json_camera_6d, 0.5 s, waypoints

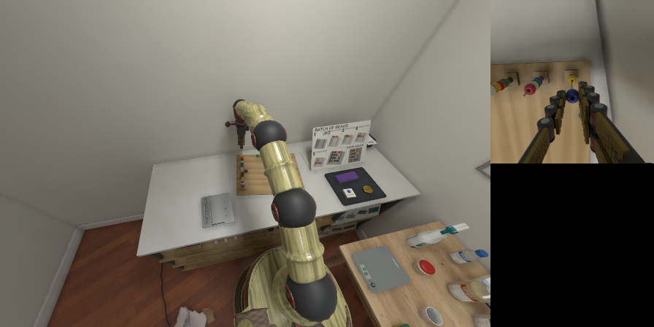R -25 -126 1086, -1 62 78, -3 -78 62, 20. Base. Head -11 51. Camera 1746, 0 -63 -78
{"arm": {"position": [-0.025, -0.126, 1.086], "rotation": [-0.999, 0.024, -0.026, -0.035, -0.782, 0.623], "gripper": 0.020}, "base": [0.000, 0.000, 0.000], "head": [-0.191, 0.882]}

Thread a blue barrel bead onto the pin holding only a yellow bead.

{"arm": {"position": [-0.025, -0.083, 1.141], "rotation": [-0.999, 0.024, -0.026, -0.035, -0.782, 0.622], "gripper": 0.015}, "base": [0.000, 0.000, 0.000], "head": [-0.190, 0.882]}
